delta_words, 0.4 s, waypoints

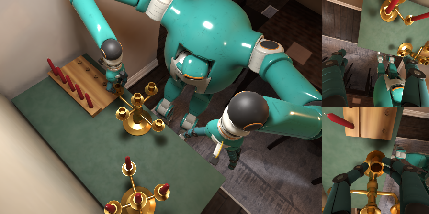R -115 815 529, 0 100 0, 54 0 84, 30, tips 0 -24 146, 12 23 147, -12 23 147. L 195 573 182, 0 100 0, -85 0 52, 126, tips 0 75 145, 12 -74 147, -12 -74 147. Base. Camera 1014, 9 88 47, 100 -10 0

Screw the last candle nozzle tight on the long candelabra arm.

R right 1 ccw 48 close 1t500500500i500500500m500501500 L left 1 up 1 B500500500
